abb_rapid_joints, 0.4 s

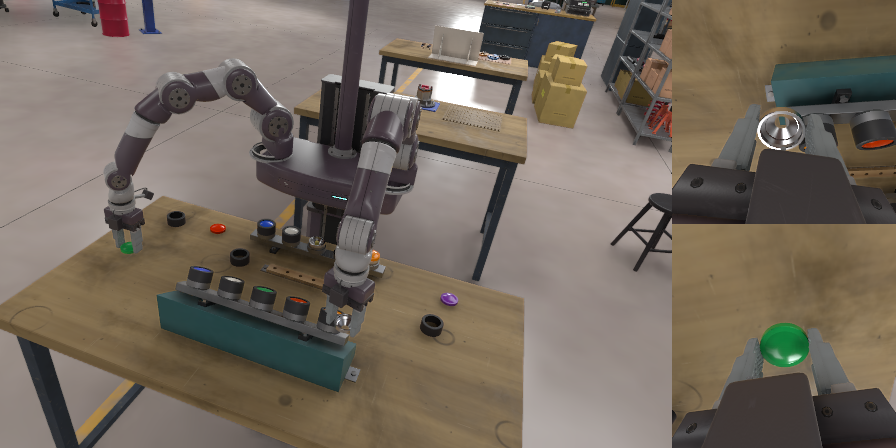R joints 43 41 47 62 1 30 -44, 380 -483 911, 0 0 -100, 0 -100 0, 50. L joints 4 38 24 71 0 46 -19, 544 222 1043, 1 0 -100, -26 -97 0, 50. Torso joints 836. Base. Camera 1274 393 1752, -82 -24 -53, -34 94 10
T_ROB_R: MoveAbsJ [43.1,40.6,46.9,62.0,0.5,30.5,-43.8], vmax, fine, tool0;
T_ROB_R: g_MoveTo 49.9;
T_ROB_L: MoveAbsJ [4.1,38.3,24.0,70.5,0.1,46.4,-19.0], vmax, fine, tool0;
T_ROB_L: g_MoveTo 50.2;
Set_torso [836.3];
Set_base [0.0,0.0,0.0];

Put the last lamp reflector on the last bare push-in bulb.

T_ROB_R: MoveAbsJ [42.7,41.4,46.4,61.3,0.3,31.1,-43.3], vmax, fine, tool0;
T_ROB_R: g_MoveTo 39.9;
T_ROB_L: MoveAbsJ [4.0,39.4,23.6,69.4,0.1,47.0,-18.9], vmax, fine, tool0;
T_ROB_L: g_MoveTo 40.2;
Set_base [-109.3,0.0,0.0];
